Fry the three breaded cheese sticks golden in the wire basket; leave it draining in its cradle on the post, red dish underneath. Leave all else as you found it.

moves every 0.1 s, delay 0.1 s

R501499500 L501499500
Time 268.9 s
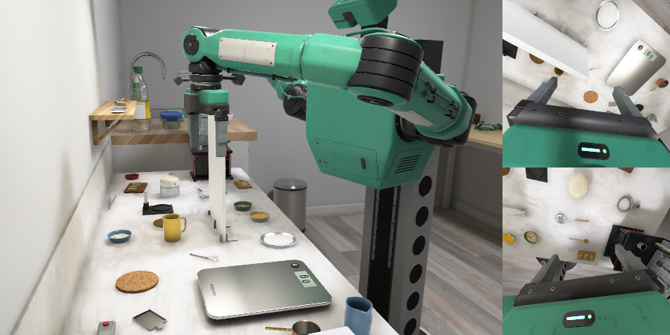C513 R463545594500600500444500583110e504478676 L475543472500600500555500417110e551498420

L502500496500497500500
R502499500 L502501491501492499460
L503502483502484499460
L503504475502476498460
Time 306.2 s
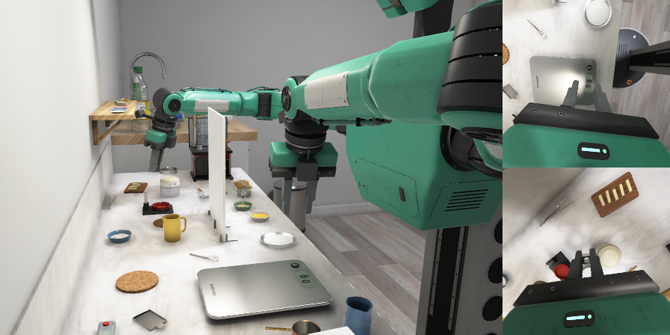C513 R424574562475597506521500598014e512528616 L520563436497597525599501510030e551498334

R496509447499474500500
R496511454500477500500
R497509466500483501500
R498506478499489501500
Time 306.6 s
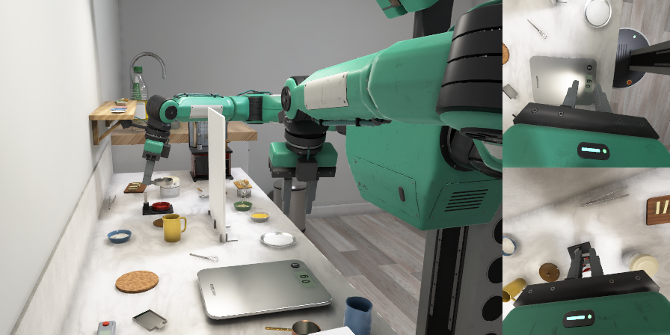C513 R423579541475597496484500599014e504531609 L520563436497597525599501510030e550498334

R500502489499495500500
hold
hold
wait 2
R501500500e499498499
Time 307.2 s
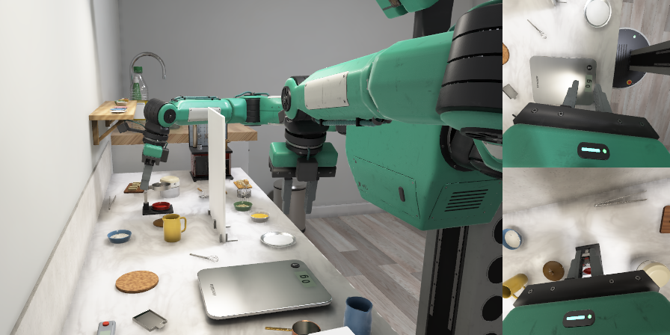C513 R423580537475597494477501597014e501532607 L520563436497597525599501510030e551498334

R500501499500499500500e497496498
R500503499e497498498
R500503498e498504498
R500502498e498502498
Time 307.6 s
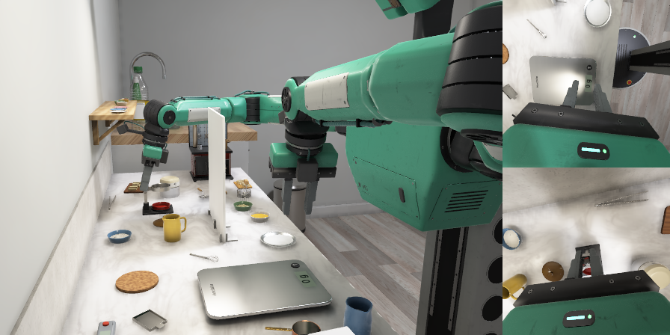C513 R422581537475597493477501597014e501531607 L520563436497597525599501510030e551499334

R501504499
R501505500
R501505500
R501505500500499500500
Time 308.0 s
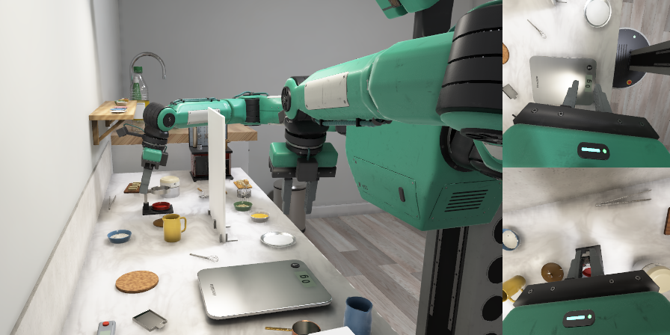C513 R422583537475597493477501597014e501532607 L520563436497597525599501510030e551498334

R501505499
R501504499
R502504499
R502504499
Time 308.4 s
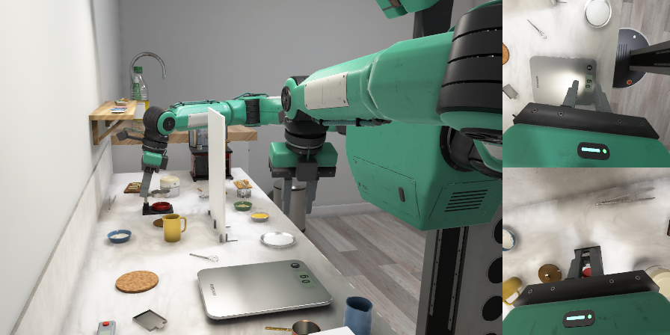C513 R422586537475597493476501597014e501533607 L520563436497597525599501510030e551498334

R501504499
R501504499
R501505499
R501505499
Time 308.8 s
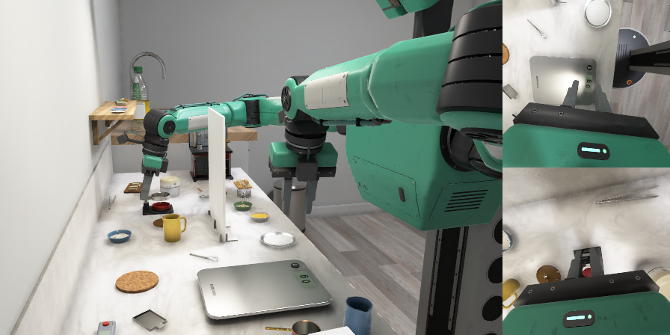C513 R422588537475597493476501597014e501533607 L520563436497597525599501510030e551498334

R501504499
R501504499
R501504499
R502504499
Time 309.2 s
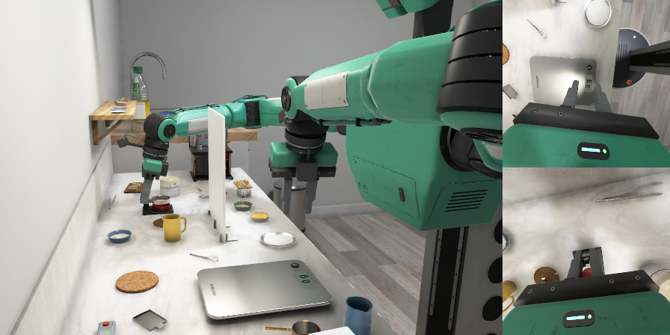C513 R422590537475597493476500597014e501534606 L520563436497597525599501510030e551498334

hold
R500499500500500500500
R501499500
hold
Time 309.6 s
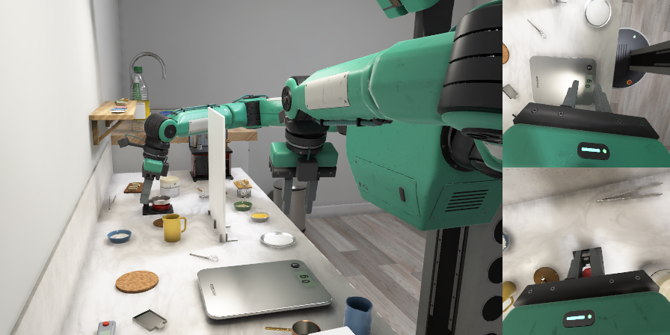C513 R422590537474596493476500597014e501534607 L520563436497597526599501510030e551498334

hold
hold
hold
R501499499500500500516
R502499499500500499500
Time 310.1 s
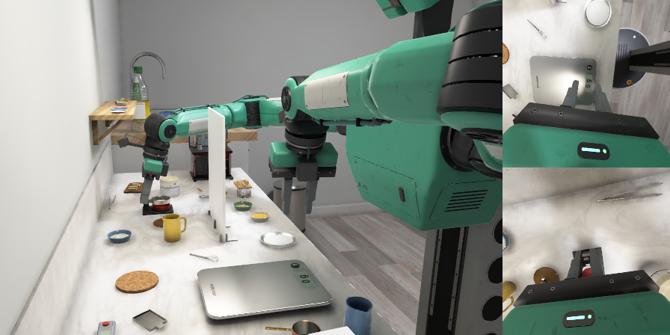C513 R422590537474596493476500597014e501534607 L520563436497597525599501510030e551498334

hold
R501499500
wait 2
R501490500
R501482500
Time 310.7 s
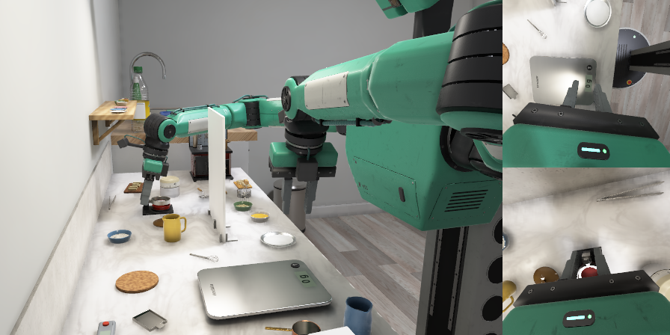C513 R422590537475597493476501597030e501534607 L520563436497597525599501510030e551498334

R502475501
R505472505
R513473514
R521476523501499500487
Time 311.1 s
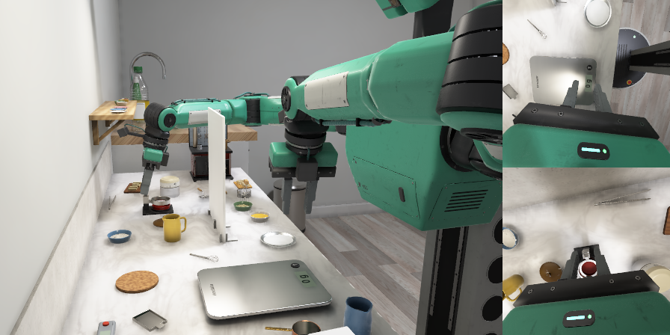C513 R423581538475597493476501597030e502532608 L520563436497597526599501510030e551498334

R530480532501499499500
R535484537500498498500
R538491540500498498500
R539497540500499497500
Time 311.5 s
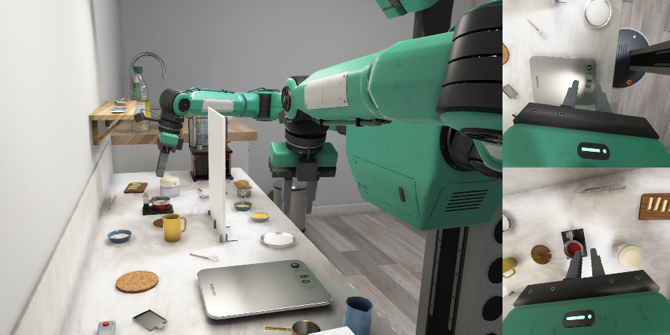C513 R434573551476597494474500597017e514529618 L520563436497597526599501510030e551498334

R540500540501499497500
R540501540501498497500
R541500540501498497500
R541500540
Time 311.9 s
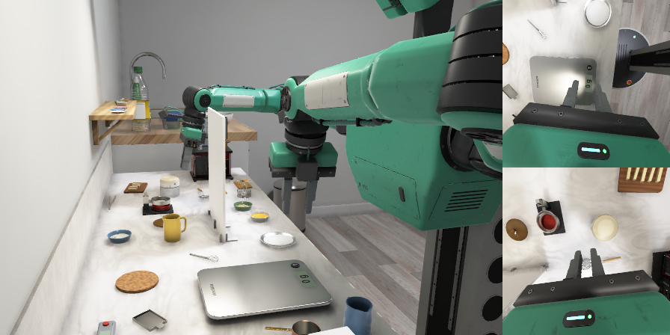C513 R449573569480598494472500596017e535526628 L520563436497597526599501510030e551498334

R540501540501499498500e548493509
R540501540501498497500e548495506
R539502539500498497500e547495503
R540504539500499497500e549494501
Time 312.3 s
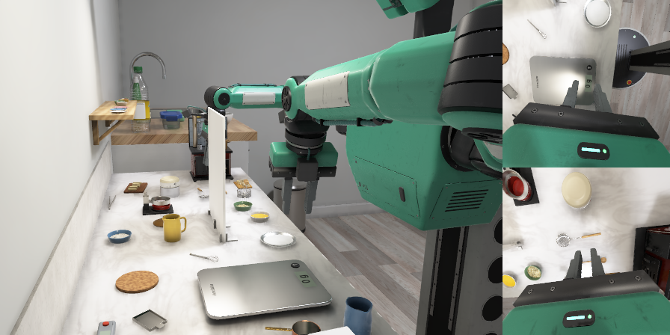C513 R465574587483598495469500595017e557522633 L520563436497597526599501510030e551498334

R541508538501499498500e548494498
R540513536501498499500e544493495
R536517531e538494494
R531518527500499499500e531495494
